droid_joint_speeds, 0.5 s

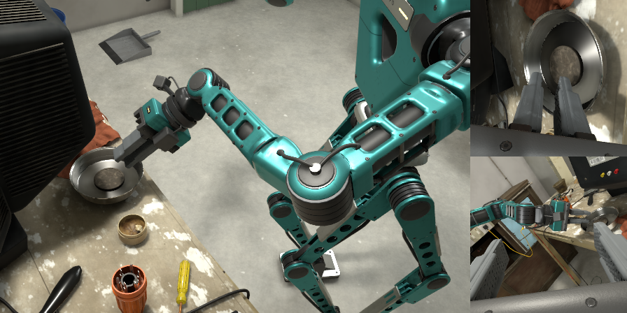R joints 34 42 -7 82 -55 85 -43, 497 -236 255, 13 99 -7, 91 -15 -39, 94. L joints 66 27 -84 95 -160 77 -7, 594 105 77, 75 11 -65, -65 -10 -76, 17. Torso joints 157. Camera 524 760 721, -15 -70 -70, -99 14 8

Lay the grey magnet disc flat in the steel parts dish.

[0.00, 0.00, 0.00, 0.00, 0.00, 0.00, 0.00, 0.00, 0.05, 0.07, 0.04, 0.42, 0.05, 0.35, 0.08, 0.37, 0.000]
